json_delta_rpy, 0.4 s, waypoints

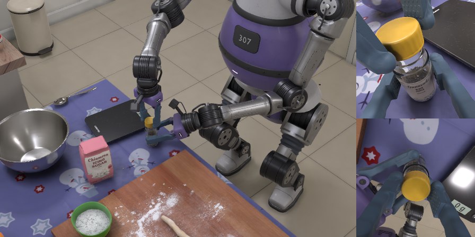R 637 -12 104, 0 0 -100, 6 -100 0, 35. L 639 -12 40, 67 -66 -34, -71 -71 0, 37. Camera 1427 929 1184, -52 -54 -66, -70 71 -3

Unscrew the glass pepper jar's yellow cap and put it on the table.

{"right": {"position": {"x": -0.1, "y": -3.2, "z": 18.9}, "rotation": {"roll": 0.0, "pitch": 0.1, "yaw": 0.8}, "grip": 0.25}, "left": {"position": {"x": 0.4, "y": 0.5, "z": -0.9}, "rotation": {"roll": 0.0, "pitch": 0.1, "yaw": 0.1}, "grip": 0.25}}
